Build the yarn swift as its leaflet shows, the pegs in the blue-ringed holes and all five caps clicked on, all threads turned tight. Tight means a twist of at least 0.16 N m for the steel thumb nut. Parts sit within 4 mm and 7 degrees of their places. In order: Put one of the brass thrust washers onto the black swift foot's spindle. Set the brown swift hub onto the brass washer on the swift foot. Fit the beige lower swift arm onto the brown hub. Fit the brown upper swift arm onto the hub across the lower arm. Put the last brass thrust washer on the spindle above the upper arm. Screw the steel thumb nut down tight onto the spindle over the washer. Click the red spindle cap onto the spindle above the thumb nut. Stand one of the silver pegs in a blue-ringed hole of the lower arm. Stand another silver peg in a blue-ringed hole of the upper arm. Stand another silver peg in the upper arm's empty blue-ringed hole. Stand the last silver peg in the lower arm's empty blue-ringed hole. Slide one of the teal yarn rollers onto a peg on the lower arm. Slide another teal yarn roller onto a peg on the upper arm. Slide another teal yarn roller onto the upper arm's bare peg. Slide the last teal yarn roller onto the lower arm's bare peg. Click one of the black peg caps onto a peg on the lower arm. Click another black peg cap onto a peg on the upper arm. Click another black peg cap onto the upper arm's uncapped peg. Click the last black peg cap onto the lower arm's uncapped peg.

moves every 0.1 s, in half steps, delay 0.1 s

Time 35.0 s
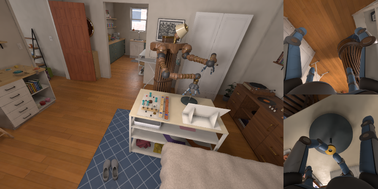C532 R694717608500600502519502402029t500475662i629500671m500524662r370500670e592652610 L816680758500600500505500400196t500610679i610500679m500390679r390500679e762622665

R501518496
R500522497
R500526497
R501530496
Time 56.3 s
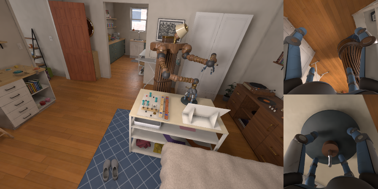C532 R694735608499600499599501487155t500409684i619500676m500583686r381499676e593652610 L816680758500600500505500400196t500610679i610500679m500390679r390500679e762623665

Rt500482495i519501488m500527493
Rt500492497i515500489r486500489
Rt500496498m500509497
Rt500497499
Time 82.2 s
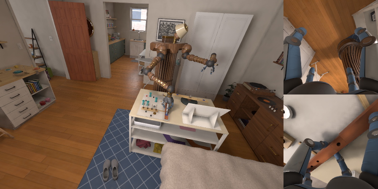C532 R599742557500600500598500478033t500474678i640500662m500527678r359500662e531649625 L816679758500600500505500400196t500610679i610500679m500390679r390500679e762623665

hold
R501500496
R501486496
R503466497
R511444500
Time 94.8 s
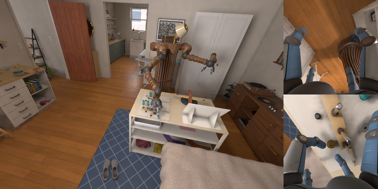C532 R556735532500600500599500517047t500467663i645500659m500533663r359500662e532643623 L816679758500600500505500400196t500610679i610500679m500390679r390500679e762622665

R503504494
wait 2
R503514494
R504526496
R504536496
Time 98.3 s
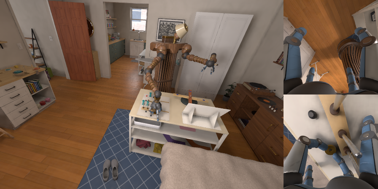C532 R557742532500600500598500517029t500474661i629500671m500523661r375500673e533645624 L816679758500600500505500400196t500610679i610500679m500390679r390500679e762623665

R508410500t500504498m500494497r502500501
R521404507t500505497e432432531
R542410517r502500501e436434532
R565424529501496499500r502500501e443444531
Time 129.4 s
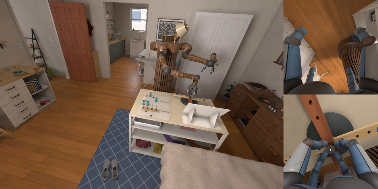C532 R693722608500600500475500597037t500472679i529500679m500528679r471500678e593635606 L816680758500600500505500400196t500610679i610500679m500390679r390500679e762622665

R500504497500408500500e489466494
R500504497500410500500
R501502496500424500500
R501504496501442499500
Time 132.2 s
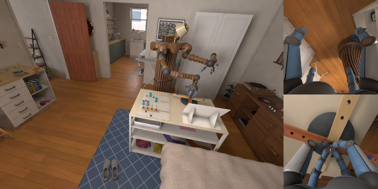C532 R694722608500600500582501558026t500478679i523500678m500523678r477501678e592643608 L816680758500600500505500400196t500610679i610500679m500390679r390500679e762622665

R501502496501596499500e482508501
R500502497500598500500
R500502497500598500500i485500493m500486493r512499494
R501502496500596500500e484514504
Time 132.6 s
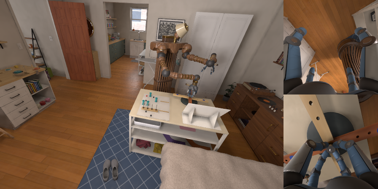C532 R694722608500600500599500488026t500477679i523500678m500523678r477501678e592648609 L816680758500600500505500400196t500610679i610500679m500390679r390500679e762622665

R501502496500596500500
R500502497500598500500e484514504
R500502497500598500500
R501502496500598500500e487520507
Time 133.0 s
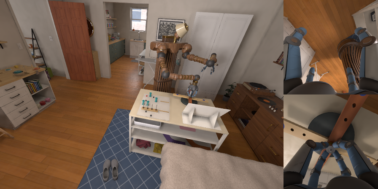C532 R694722608500600500565500424026t500477679i523500679m500523678r477501678e592654611 L816680758500600500505500400196t500610679i610500679m500390679r390500679e762622665

R501502496500598500500
R500502497500598500500t500511494i485501492e489522508
R500502497500596500500
R501502496499596501500e490524510
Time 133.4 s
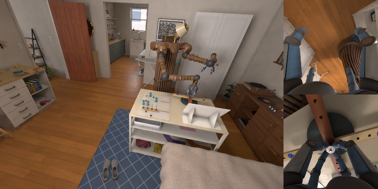C532 R694722608500600500496500400026t500477679i522501679m500523678r477500678e592660613 L816680758500600500505500400196t500610679i610500679m500390679r390500679e762622665

R500502497499598501500
R500502497500598500500e491530514
R500502497500592500500
R500502497500576500500e494524511
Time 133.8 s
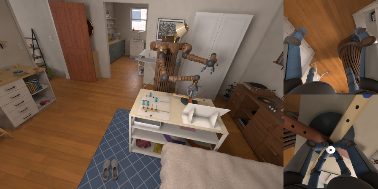C532 R694722608500600500430500429026t500477679i522501678m500523678r477500678e593667617 L816680758500600500505500400196t500610679i610500679m500390679r390500679e762622665

R500502497500556500500
R500502497500528500500
R500502497500508500500t499511494r511499494
hold
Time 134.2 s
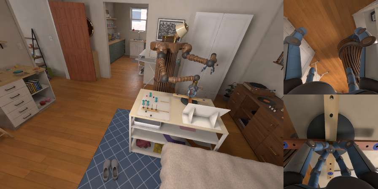C532 R694722608500600500410500456026t500477679i522501678m500523678r477500678e593670618 L816680758500600500505500400196t500610679i610500679m500390679r390500679e762622665

hold
R500502497500496500500t499508496i489500495m500490495r508499496
R500502497500492500500t500502499i497500499m500497499r502500499
R500502497501492501500t500499500i501500500m500501500r499500500
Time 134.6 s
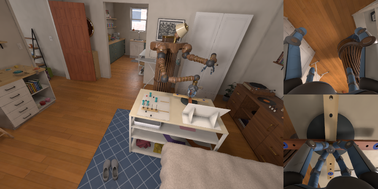C532 R694722608500600499411500455026t500477679i522501679m499523679r476500678e593670618 L816680758500600500505500400196t500610679i610500679m500390679r390500679e762622665

R500502497501490501500t500499500i501500500m501501500
R501504496500474500500t500499500i502500500m501502500r498501500e486486491
R500504497500452500500t500498500m500503500r498501500
R500504497500428500500t500497499i503500499m500504499r497501499e483472486
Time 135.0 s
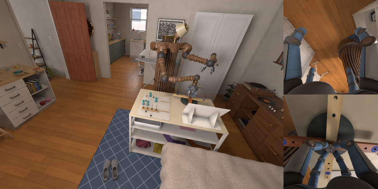C532 R694722608500600499419499441031t500475679i525501679m500525679r474500679e593667617 L816680758500600500505500400196t500610679i610500679m500390679r390500679e762622665

R500504497503412500500t500497499
R500504497503404500500i503500500m500502500r499500500e482460482
R501502496500402500500i502499501
R500502497500402500500r499499501
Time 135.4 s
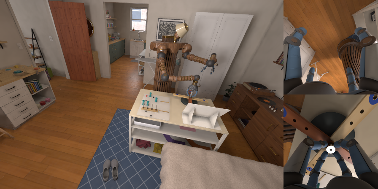C532 R693722608500600499473499404037t500471678i527501678m499528678r472501678e592660613 L816680758500600500505500400196t500610679i610500679m500390679r390500679e762622665

R501504499503402500500e483464486
R501504496503402500500t500500501
R501504496500402500500m501500500e486462486
R500502497500402500500
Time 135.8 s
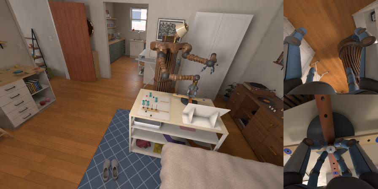C532 R694722608500600500546500411038t500471679i528500679m499528679r471500679e592653611 L816680758500600500505500400196t500610679i610500679m500390679r390500679e762622665

R500502497501402501500e485462487
R501504496503404500500
R501504496501404499500e485466490
R500502497500406500500
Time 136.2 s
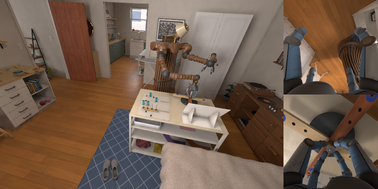C532 R694722608500600500594500466038t500471679i528500679m500529679r471500679e592648609 L816680758500600500505500400196t500610679i610500679m500390679r390500679e762622665

R500502497500406500500e487462490
R501504496501406501500
R500504497501408501500
R500504497500408500500e486466491
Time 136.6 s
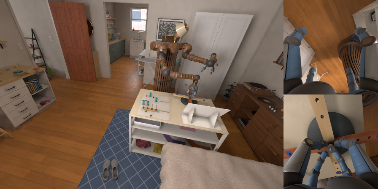C532 R693722608499600500593501537038t500471679i528500679m500529679r471500679e593643608 L816680758500600500505500400196t500610679i610500679m500390679r390500679e762622665

R501502496501406499500
R500502497501406499500
R501502496500406500500e487466493
R501504496500406500500
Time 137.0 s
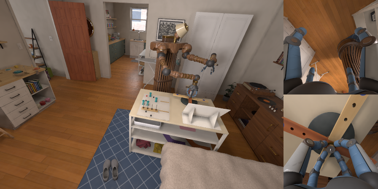C532 R693722608500600500546500589038t500471679i528500679m500529679r471500679e593639607 L816680758500600500505500400196t500610679i610500679m500390679r390500679e762622665

R500504497500406500500e489468494
R500504497500408500500
R501502496500408500500e489466494
R500504497500406500500
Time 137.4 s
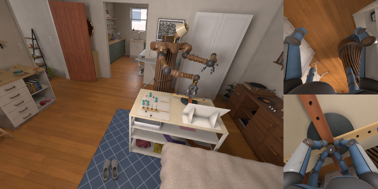C532 R694722608500600500477500597038t500471679i528500679m500529679r471500679e593635606 L816680758500600500505500400196t500610679i610500679m500390679r390500679e762622665

R500502497500406500500
R501502496500408500500e489466494
R501502496500422500500
R500504497501442501500
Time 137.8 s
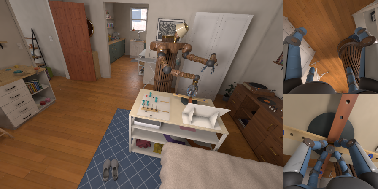C532 R694722608500600499420500560038t500471679i528500679m500528679r471500679e594632606 L816680758500600500505500400196t500610679i610500679m500390679r390500679e762622665

R500504497503468500500
R501504496501488499500
hold
hold
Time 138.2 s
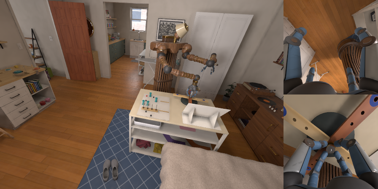C532 R694722608500600500409500541038t500471679i528500679m500529679r471500679e594632606 L816680758500600500505500400196t500610679i610500679m500390679r390500679e762622665

R500502497500504500500t500503499i497500499m500499500r502500500
R500504497500506500500t500506499i494500499m500496500r505500500
R500504497500506500500t500505500i495500500
R500504497500506500500t500504500i496500500m500496500r505500500
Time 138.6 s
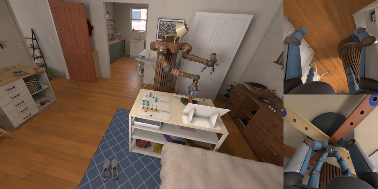C532 R693722608500600500410500544032t500475679i525500679m500527679r474500679e594632606 L816680758500600500505500400196t500610679i610500679m500390679r390500679e762622665

R500504497500508500500t500499500i501500500m500495500r505500500
R500504497501512501500i501500500r500500499
R501504496501528501500t500503499i496500498m500498499r504500498e489480497
R501504496500546500500t500508497i490500496m499494496r508500496
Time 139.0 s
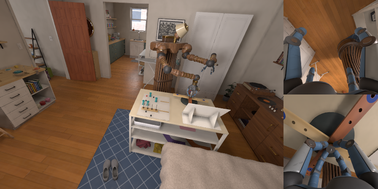C532 R693722608500600500414500552029t500475679i525500679m501523679r476500679e594632606 L816680758500600500505500400196t500610679i610500679m500390679r390500679e762622665

R501504496500568500500t500510496i487500495m499491495r512500495
R501504496500586500500t500510496i487500494m499488494r514499494e480498500
R500502497500592500500t500510495i486500493m499487493r515498492
R500502497500594500500e482494498
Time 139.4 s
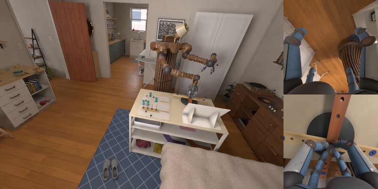C532 R693722608500600500454500589026t500477679i523500679m501523678r477501679e594635606 L816679758500600500505500400196t500610679i610500679m500390679r390500679e762622665

R500504497500594500500
R500502497500594500500
R501502496500594500500e483502500
R501502496500592500500
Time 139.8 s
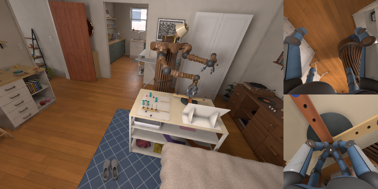C532 R693722608500600500524500597026t500477679i522500678m501523678r477500679e593638607 L816680758500600500505500400196t500610679i610500679m500390679r390500679e762622665

R500502497500592500500e483502500
R501502496501594499500
R501502496501594499500e482506501
R500502497500594500500
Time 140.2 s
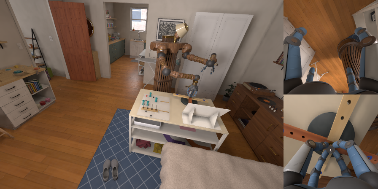C532 R694722608500600500582500558026t500477679i522500679m501523678r477500678e592642608 L816680758500600500505500400196t500610679i610500679m500390679r390500679e762622665

R500502497500594500500e484506501
R501502496500594500500
R501502496500594500500e486512503
R500502497500596500500m498487493r514497493
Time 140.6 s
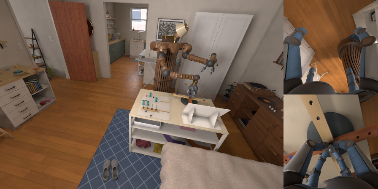C532 R694722608500600500599500490026t500477679i522500678m501523678r477500678e592647609 L816680758500600500505500400196t500610679i610500679m500390679r390500679e762622665

R500502497500598500500e484514504
R501502496500598500500
R499502496500598500500e484516504
R500502497500598500500
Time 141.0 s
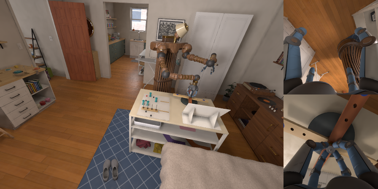C532 R694722608499600500566500425026t500477679i522500678m500523678r477500679e592653610 L816680758500600500505500400196t500610679i610500679m500390679r390500679e762622665

R500502497500598500500e484520507
R500502497500598500500
R500502497500598500500e487524510
R500502497500598500500
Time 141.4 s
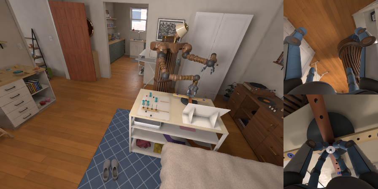C532 R694722608500600500498500400026t500477679i522500678m500523678r477500679e592659613 L816680758500600500505500400196t500610679i610500679m500390679r390500679e762622665

R500502497500596500500e489528511
R500502497500596500500
R500502497499594501500e491530514
R500502497499580501500t500510495i486499493
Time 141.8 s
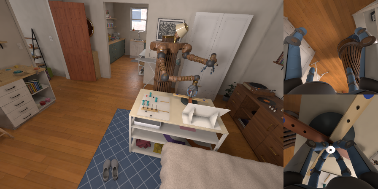C532 R694722608500600500431500428026t500477679i522500678m500523678r477500679e593667616 L816680758500600500505500400196t500610679i610500679m500390679r390500679e762622665

R500502497500558500500
R500500497500530500500e489506503
R500502497500510500500
hold
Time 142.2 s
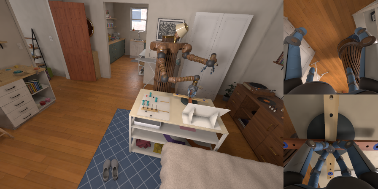C532 R694722608500600500410500457026t500477679i522500678m500522678r477499679e593669618 L816680758500600500505500400196t500610679i610500679m500390679r390500679e762622665

hold
R500502497500496500500t500508496i489499495m499491496r511499495
R500502497500492500500t500503499i496500499m500497499r504500499
R500502497500492500500t500499500i501500500m500501500r499500500
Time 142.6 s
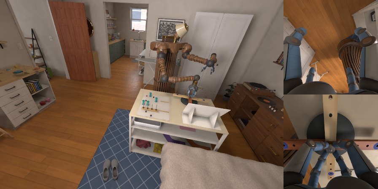C532 R694722608500600500410500456026t500477679i522500679m500523678r477499679e593669618 L816680758500600500505500400196t500610679i610500679m500390679r390500679e762622665

R500502497500488500500t500499500i501500500
R500504497500472500500t500498499i502500499m500502499r498500499
R500504497501454501500t500498499i502500499m500502499r498500499e486478489
R501504499501430501500t500497500i503499500m500504500r497500500
